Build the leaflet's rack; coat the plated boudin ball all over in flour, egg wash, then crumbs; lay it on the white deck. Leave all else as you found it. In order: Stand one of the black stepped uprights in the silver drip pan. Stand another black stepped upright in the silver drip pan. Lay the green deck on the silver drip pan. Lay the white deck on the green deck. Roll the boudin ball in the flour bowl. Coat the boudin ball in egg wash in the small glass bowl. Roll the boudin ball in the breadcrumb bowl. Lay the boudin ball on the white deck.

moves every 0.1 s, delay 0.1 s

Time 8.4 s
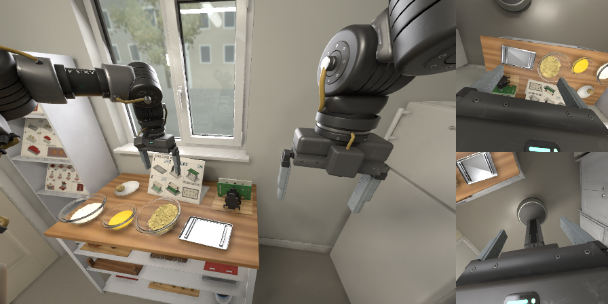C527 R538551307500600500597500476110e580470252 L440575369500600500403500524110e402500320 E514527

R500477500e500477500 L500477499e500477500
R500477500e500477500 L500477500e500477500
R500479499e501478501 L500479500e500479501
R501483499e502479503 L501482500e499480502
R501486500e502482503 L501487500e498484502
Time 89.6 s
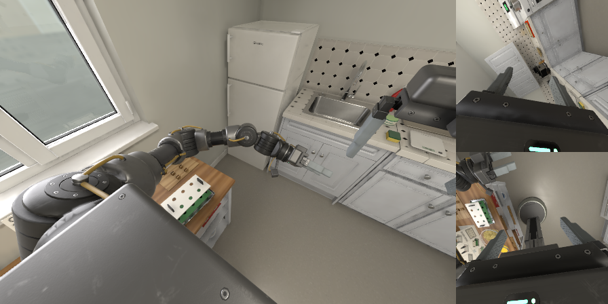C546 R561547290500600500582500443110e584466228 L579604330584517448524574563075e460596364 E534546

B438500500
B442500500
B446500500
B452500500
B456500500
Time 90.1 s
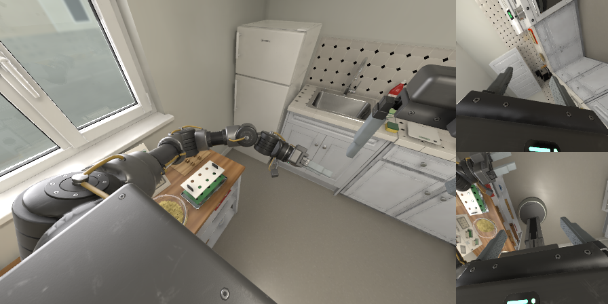C546 R561547290500600500582500443110e584466227 L580604330584517448524574563075e460596364 E534546

B461500500
B467500500
B473500500
B479500500
B485500500
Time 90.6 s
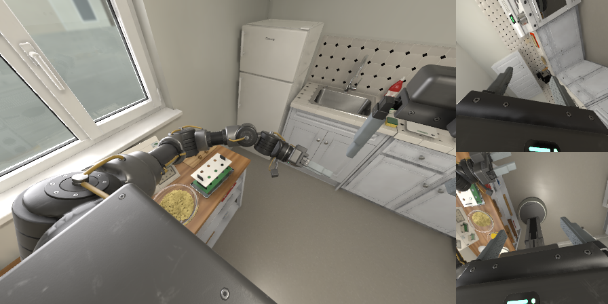C546 R561547290500600500582500443110e583466226 L580604330584517448524574563075e459596362 E534546

B491500500
hold
B500500504
B501500510
B501500516
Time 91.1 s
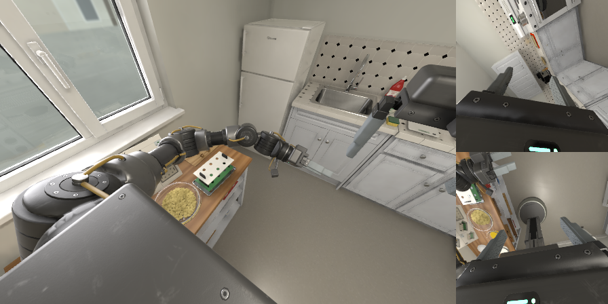C546 R561547290500600500582500443110e582466224 L579604330584517448524574563075e457596361 E534546

B500500522
B500500528
L498500500 B500500534
R499500501 B500500539
B500500545
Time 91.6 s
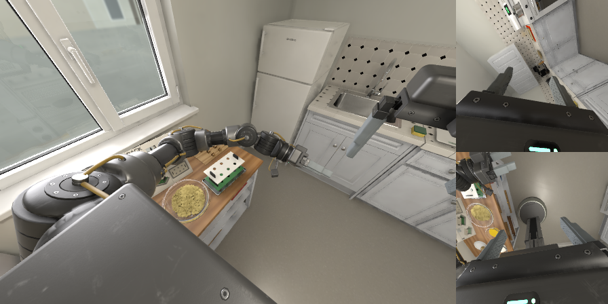C546 R561547290500600500582500443110e582466223 L579604330584517448524574563075e460596361 E534546

B500500550
B500500553
L499499500 B500500559
B500500563
L499499500 B500500567
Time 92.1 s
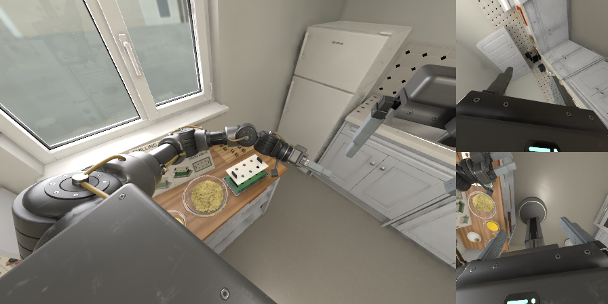C546 R561547290500600500582500443110e582466223 L579604330584517448524574563075e461596361 E534546

R499500500 L499500500 B500500570
B500500574
B500500576
B500500579
B500500581
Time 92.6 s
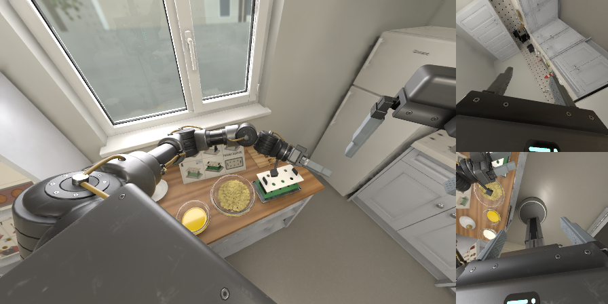C546 R561547290500600500582500443110e582466222 L579604330584517448524574563075e461596361 E534546

B500500582
B500500584
B500500584
B500500584
B500500585
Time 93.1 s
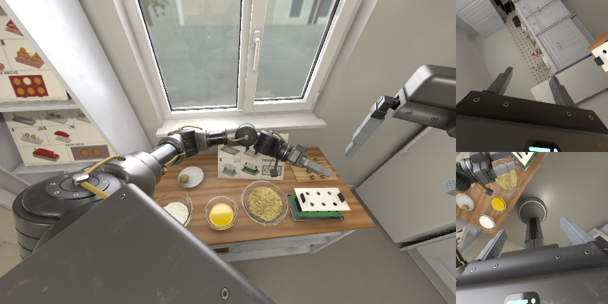C546 R561547290500600500582500443110e582466225 L579604330584517448524574563075e457596360 E534546

B500500584
B500500585
B500500583
B500500582
B500500579
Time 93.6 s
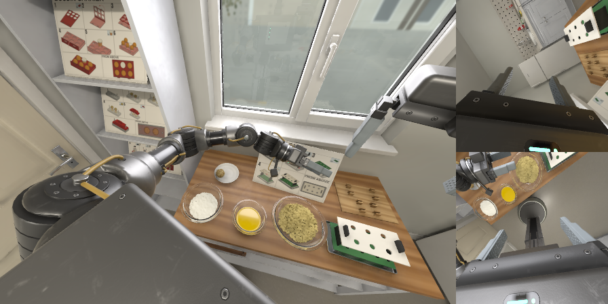C546 R561547290500600500582500443110e582466225 L579604330584517448524574563075e457596360 E534546

B500500577
B500500572
B500500570
B500500566
B500500563
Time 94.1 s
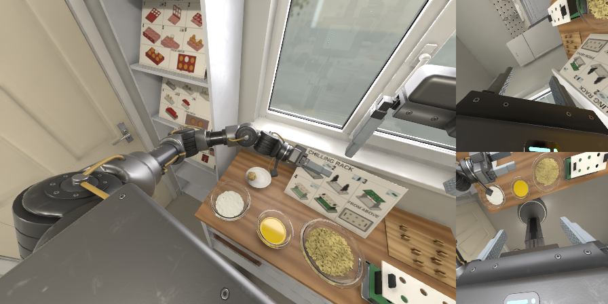C546 R561547290500600500582500443110e582466222 L579604330584517448524574563075e461596361 E534546

B500500558
B500500554
B500500550
B500500543
B500500537
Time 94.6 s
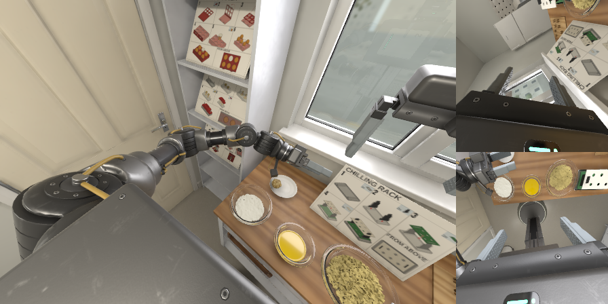C546 R561547290500600500582500443110e582466223 L579604330584517448524574563075e460596361 E534546

L501500499 B500500532
B500500528
R501500499 L501500499 B500500522
B500500516
R501499499 L501499499 B500500509
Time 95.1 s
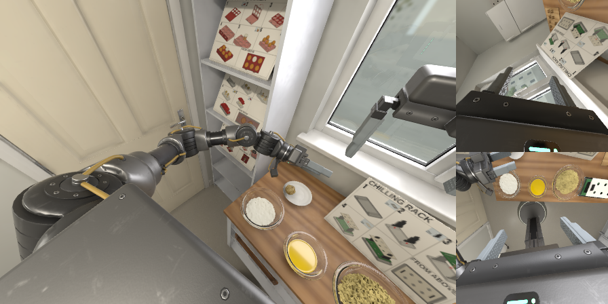C546 R561547290500600500582500443110e582466224 L579604330584517448524574563075e458596361 E534546

hold
hold
L501500499
hold
hold
